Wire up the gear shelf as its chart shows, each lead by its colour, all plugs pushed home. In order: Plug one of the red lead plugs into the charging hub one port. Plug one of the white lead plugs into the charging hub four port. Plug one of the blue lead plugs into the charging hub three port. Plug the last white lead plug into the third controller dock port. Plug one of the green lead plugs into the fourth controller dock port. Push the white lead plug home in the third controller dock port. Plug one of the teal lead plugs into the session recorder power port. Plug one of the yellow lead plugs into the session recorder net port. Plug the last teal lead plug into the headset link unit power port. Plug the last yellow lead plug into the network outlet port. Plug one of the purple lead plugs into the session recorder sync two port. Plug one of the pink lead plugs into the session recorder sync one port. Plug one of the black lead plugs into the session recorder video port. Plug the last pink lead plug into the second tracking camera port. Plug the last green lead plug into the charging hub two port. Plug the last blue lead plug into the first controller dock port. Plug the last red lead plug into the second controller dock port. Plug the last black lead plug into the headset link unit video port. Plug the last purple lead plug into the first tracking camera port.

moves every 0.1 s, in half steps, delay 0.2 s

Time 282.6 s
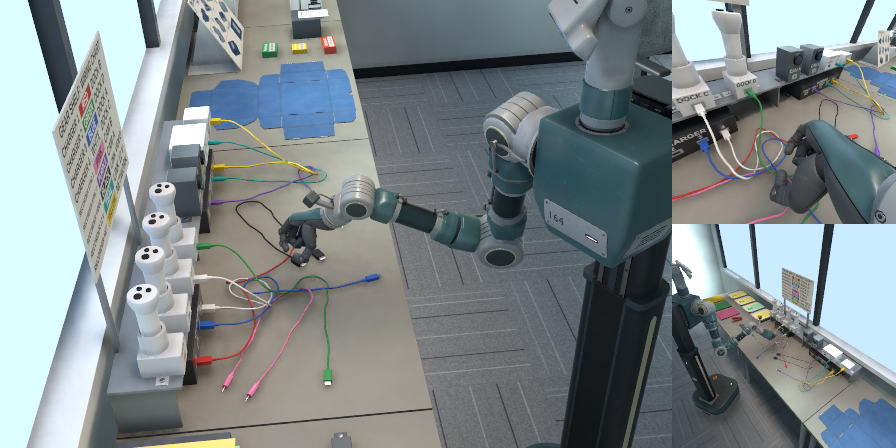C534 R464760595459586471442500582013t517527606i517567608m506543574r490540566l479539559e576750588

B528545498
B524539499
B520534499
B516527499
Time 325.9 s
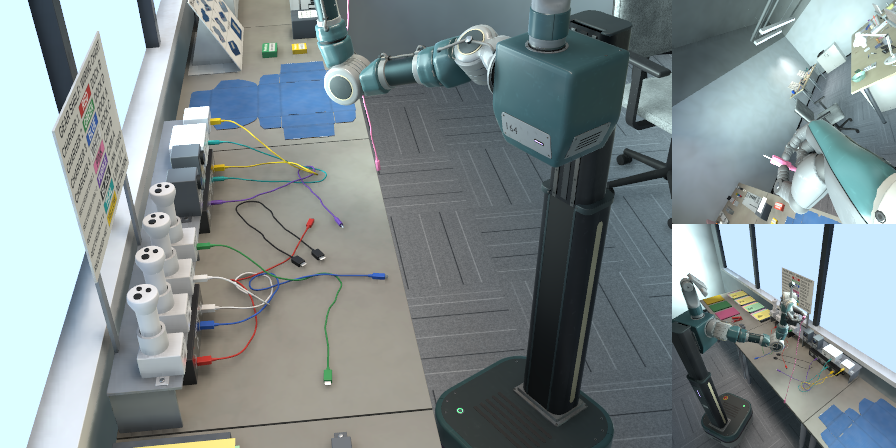C534 R500620749480511597598500520001t516534606i519555608m507545562r489544556l478542551e502697686

R510446551497506499500t502508497i503490493m500500501
R503450541497504499500t502510496i503488492
R499454532497504499500t502512494i502487490
R497462524t503514493i499487491
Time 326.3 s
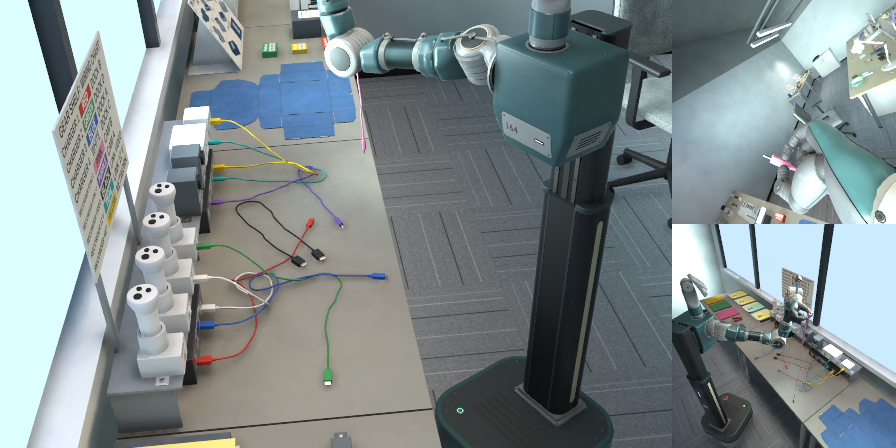C534 R503609761485514598599499516001t516534607i523555608m507545562r489544556l478542551e503683694

R496468515t503516492i502484488
R493476507t503517491i504483487
R494484502
R494500494e502500503
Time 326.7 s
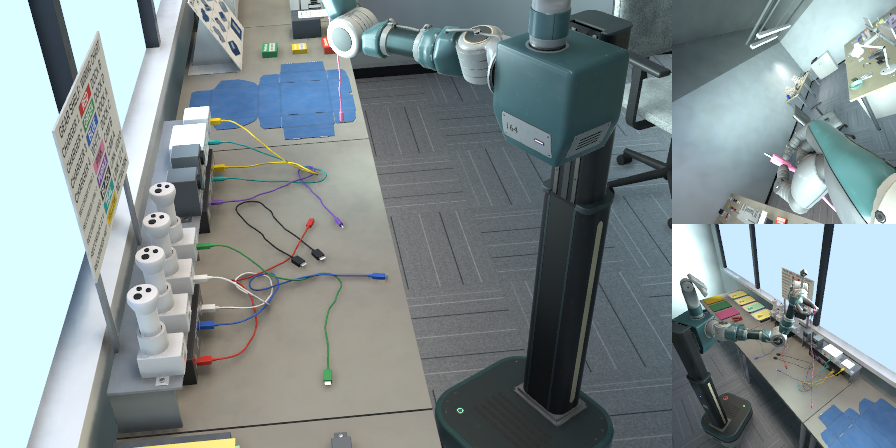C534 R501601766486516598599499514000t517535606i519555608m507545563r489544556l478542551e506673699

R495514489e505518504
R497526485
R498532482
R500532478t502513494i503486490
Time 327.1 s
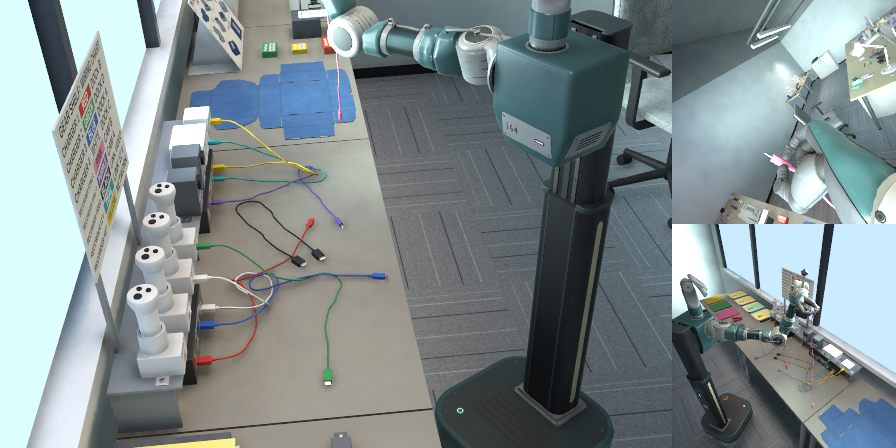C534 R499603765486515598599499514000t517535606i519555608m507545563r489544556l478542551e506673699

R502528477t501508497i502490493m500500499r500500499
R504520481t501507497i502491493
R506512487
hold
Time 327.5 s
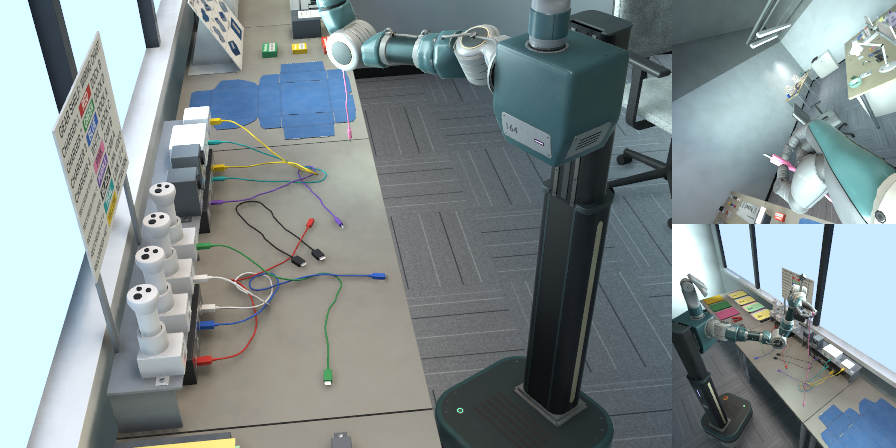C534 R498609761486515598599499515001t517535606i520555608m507545562r490543555l478542551e505680697

hold
hold
hold
hold
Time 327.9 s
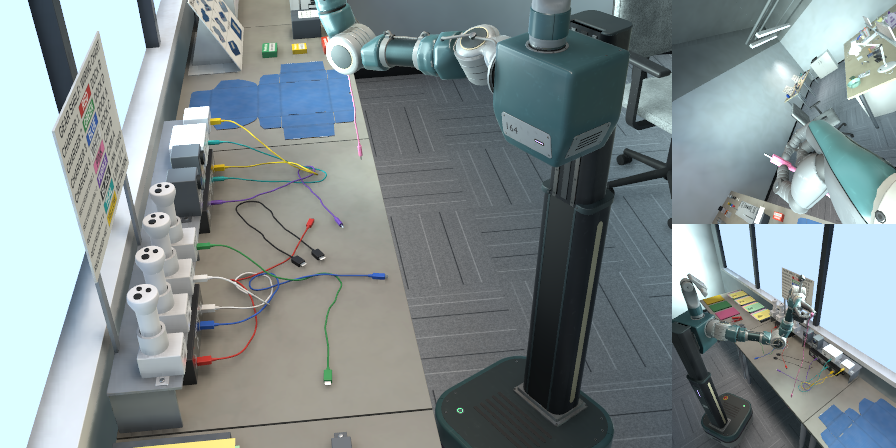C534 R498611760486515598599499514001t517534606i519555608m507545562r490543555l478542551e504682696

R506498498
hold
R506498498
hold
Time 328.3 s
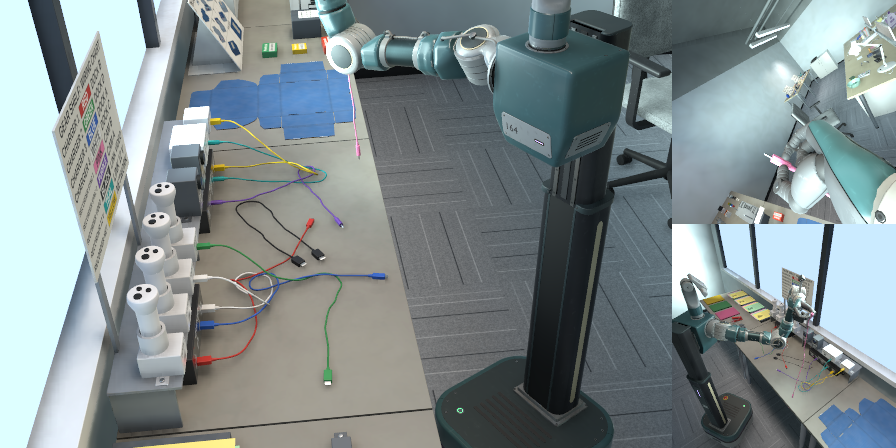C534 R499611760486515598599499514001t517534606i519555608m507545562r490543555l478542551e504682696

hold
R512496461500496500500
R519494420503490501500e477524458
R520502390506484501500e463534431
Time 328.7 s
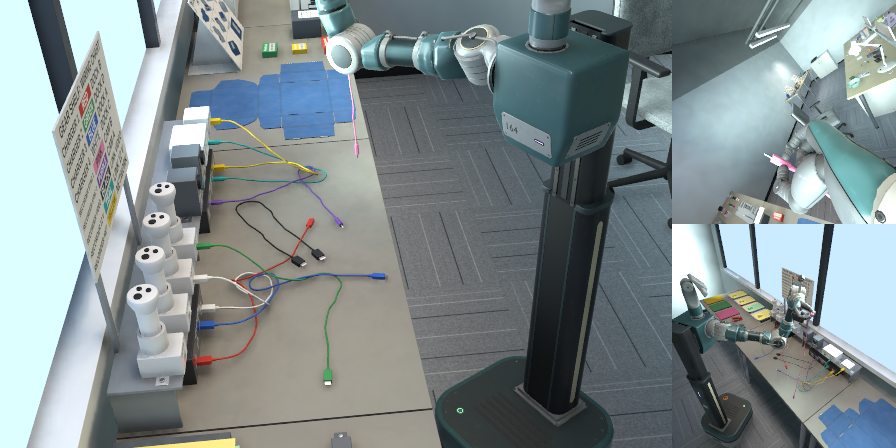C534 R499610759486515598599499515001t517534606i519555608m507545562r490543555l478542551e504682696

R517514381506482501500t502509496i502490492m500500501r500500501e462544415
R516536383508482502500t502511495i503488491
R518558394509484503500t502513494i502486490
R517582410512486504500t503515493i501485490
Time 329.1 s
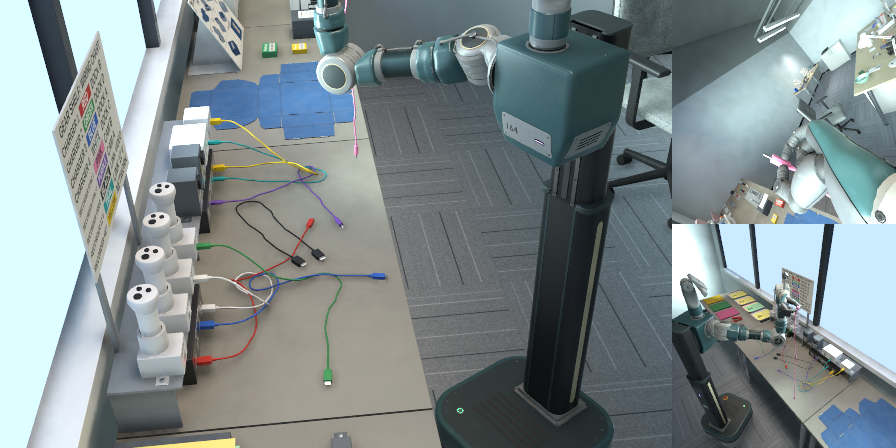C534 R502612736473512596596499527001t517534606i521555608m507545562r490543556l478542551e498688683

R511596423513486506500t503516492i504484488e541620461
R507608435513486506500t503517491i504483487e563628465
R507614445511486505500e582630464
R501618454508486504500e592626436
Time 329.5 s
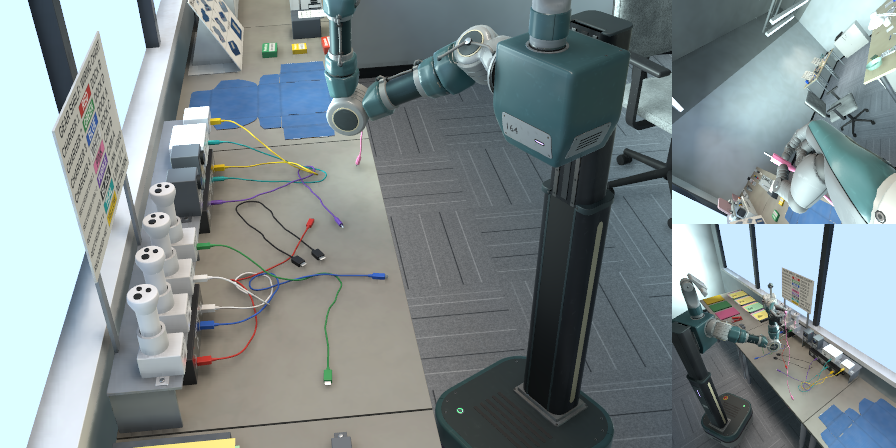C534 R504630717462501592592499538000t518535606i519555608m507545563r490543556l478542551e501709672

R492618462504486502500e603614427
R483618471497484499500e606594443
R476616478491482497500e605572463
R469612487484480491500e591552471
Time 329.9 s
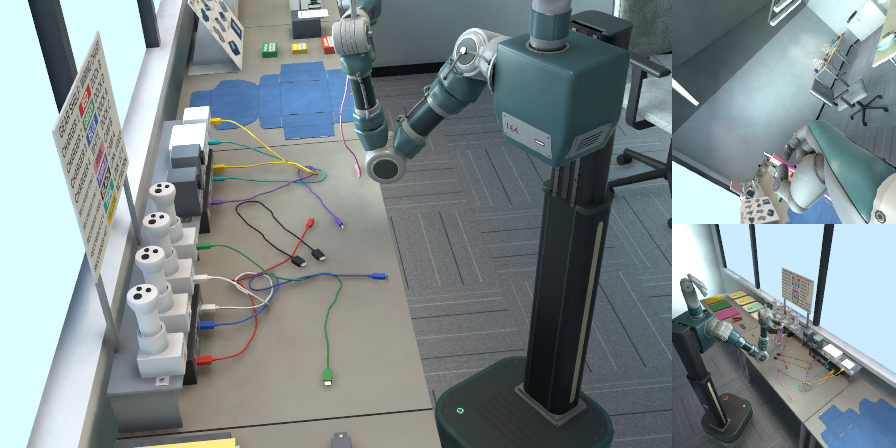C534 R502656708452496588588499548000t518535606i519555608m507545563r490543556l478542551e521736660

R463606491482480488500e577536478
R460600493480478484500e563526494
R456594496479476483500e553518496
R454590499478476481500e544514490
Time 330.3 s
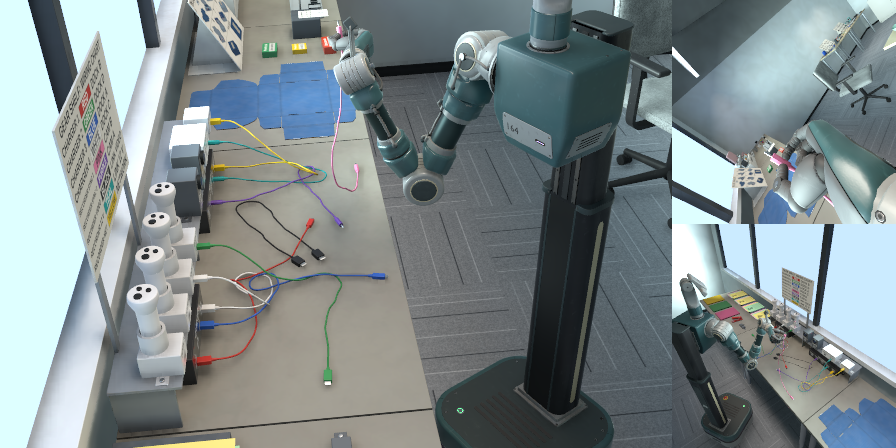C534 R494680705440508579580499561000t518535606i519555608m507545563r490543556l478542551e542748653

R454588499479474480500e539510491
R456588498482472481500e540510495
R455588497482470481500e542508523
R456586496485468481500e546502551
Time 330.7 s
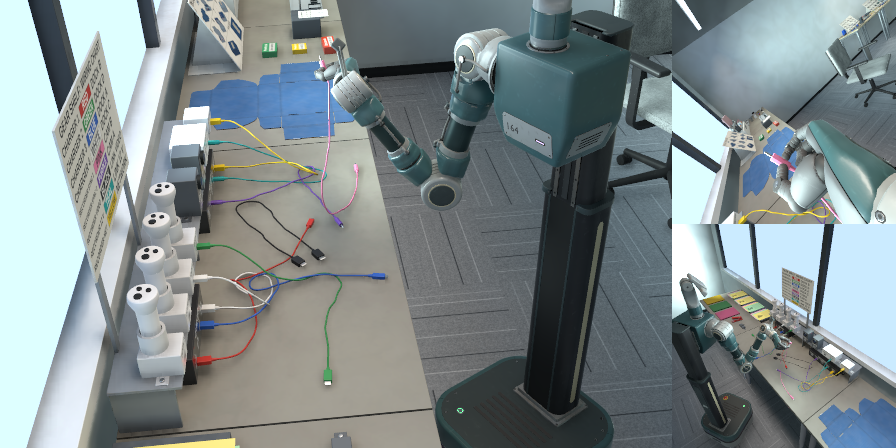C534 R483701704429528564567499574000t518535606i519555608m507545563r490543556l478542551e552751652

R458586494488466482500e549496578
R457588490489464481500e548492576
R458588487489464481500e539492551
R456588484492466481500e531494528
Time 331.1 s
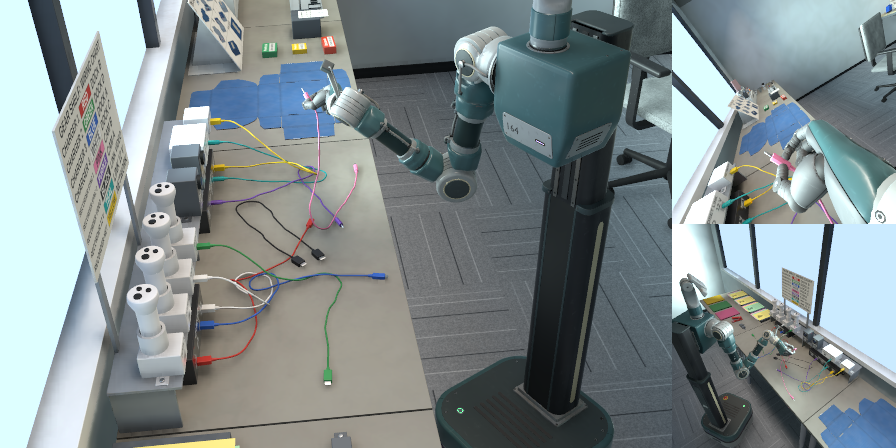C534 R473721702421545543547499588000t518535606i519555608m507545563r490543556l478542551e562752661

R455588480493468483500e522496522
R453590476495468482500e509496521
R451590473496470479500e495496518
R448590470496474476500e479494512
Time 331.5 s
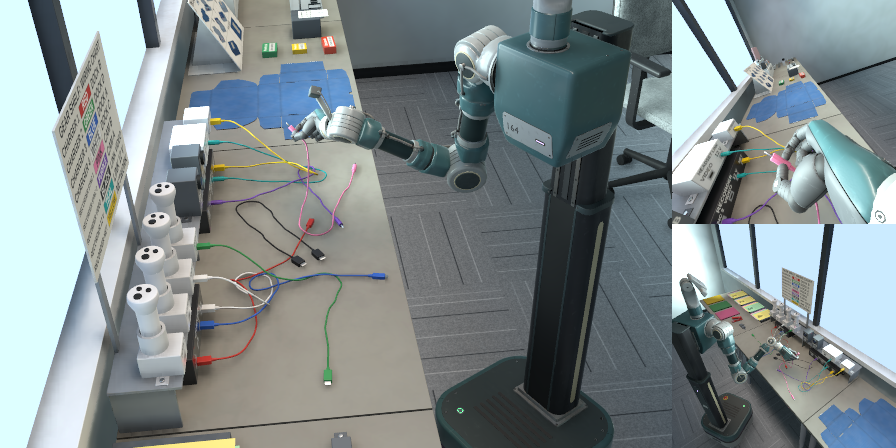C534 R463741698421558520525499597000t518535606i519555608m507545563r490543556l478542551e569751669

R445588465496478476500e463494503
R443588458497484473500e448496494
R439586456498488472500e433496487
R437584456500492471500
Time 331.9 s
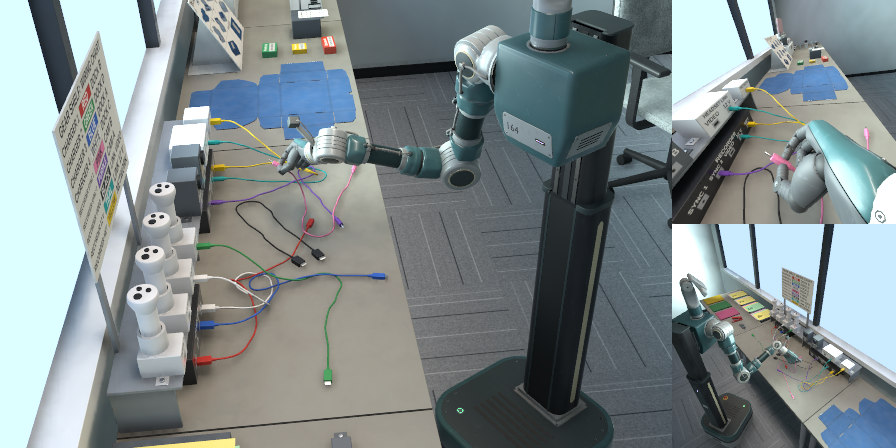C534 R452762690430571505507500600000t518535606i519555608m507545563r490543556l478542551e565750671

R432578456498494472500
R431566462498496475500
R434550470499498481500t501516491i504483486
R443528483501500490500
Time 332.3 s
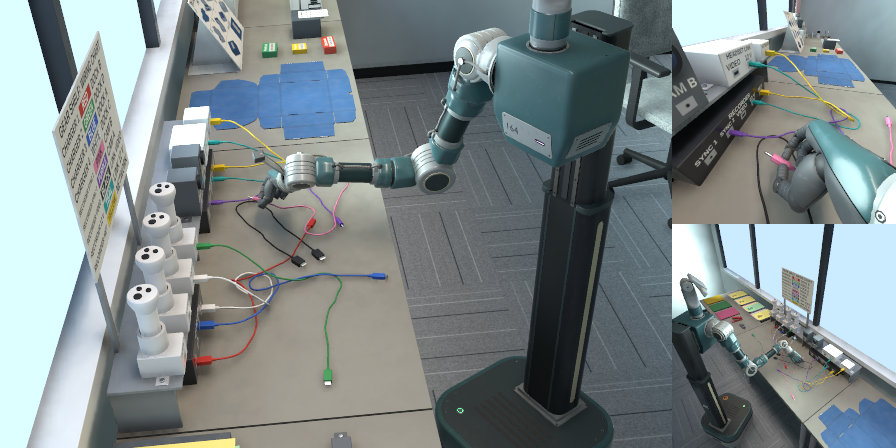C534 R438780681446584501501500600000t518535606i519555608m507545563r490543556l478542551e549749666

R454510492
R473500499
R488496501t501514493i504484488
R497496499t501510496i503488491m500500499r500500499
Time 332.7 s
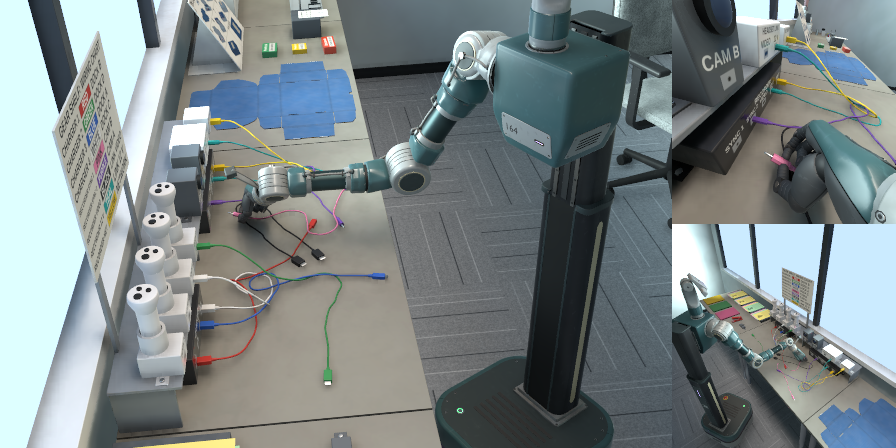C534 R426786678452588501501499600000t517535606i519555608m507545563r490543556l478542551e534744659

Rt500506498i502491494
hold
Ri502491493
R500498500501498502500m500500501
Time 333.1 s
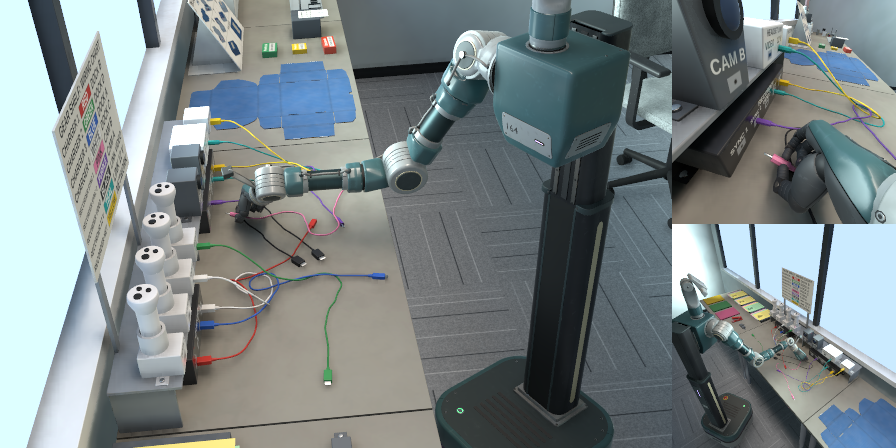C534 R425786678452588501501499600001t517535606i519555608m507545562r490543555l478542551e532743659

R481504503499488503500
R458508509498478501500
R457506507498480501500t500508497i502490493
R469500504498488501500t501510496i503488492
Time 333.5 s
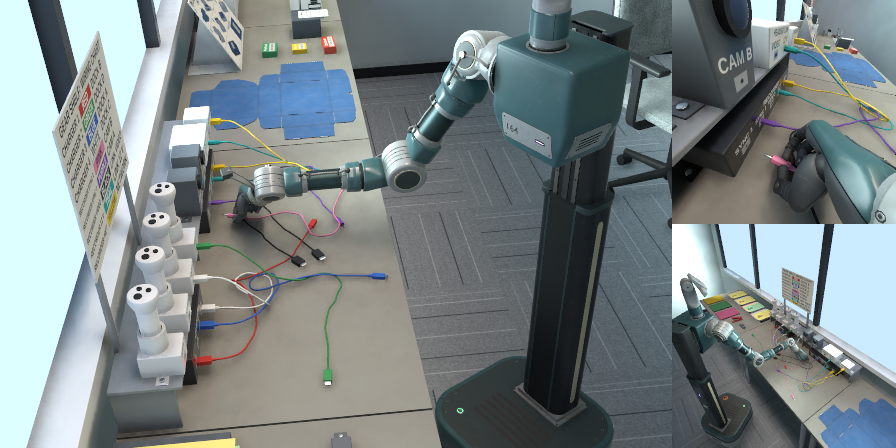C534 R422787678451587498495500600001t517534606i519555608m507545563r490543555l478542551e531743660

R488498501501494502500t501509496i503489492
R497496499t501507497i502491493
hold
hold
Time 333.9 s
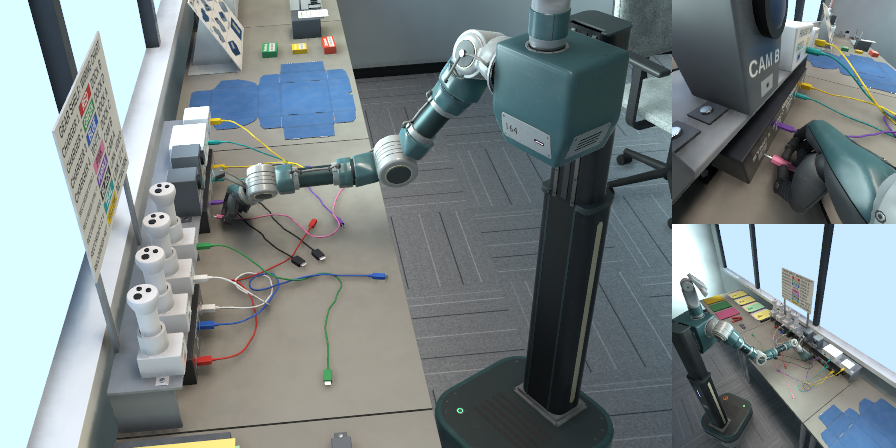C534 R416788679451587494486500599001t517535606i519555608m507545563r490543555l478542551e527739661

hold
hold
R503498498500508500500
R503498498499514498500
R501498497499510498500
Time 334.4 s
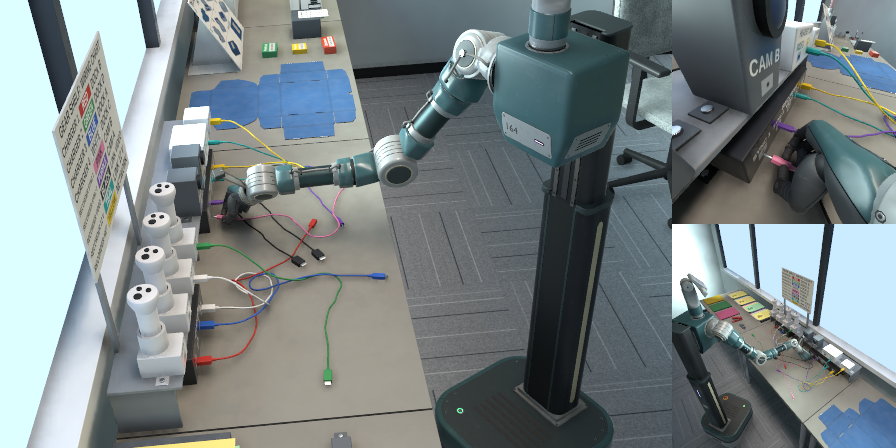C534 R416788679451587494487500599001t517534606i519555608m507545563r490543555l478542551e527739661

R499496498500504500500
R497498499
R494496499
R494494499501506502500
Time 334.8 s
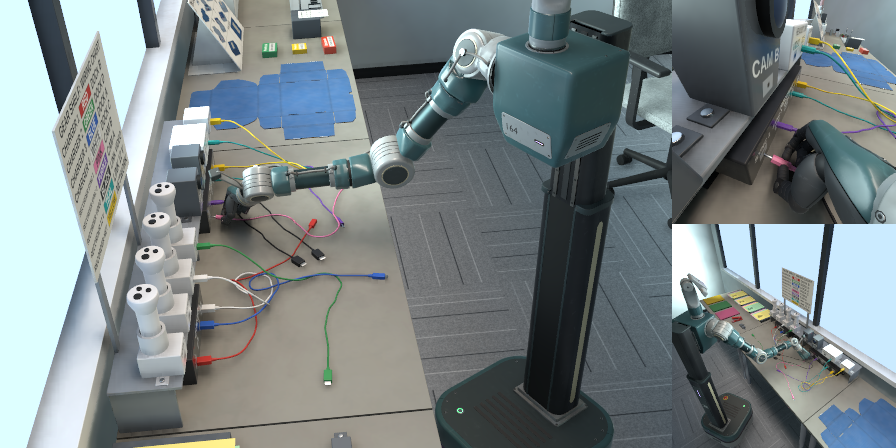C534 R415788679451587497493500600001t517534606i519555608m507545563r490543555l478542551e524738659

R497490499501510502500t501508497i502490494
R499488498498512501500t502510496i503488492
R499488498498514501500t503512495i503487491
R502490499500514500500t502511495
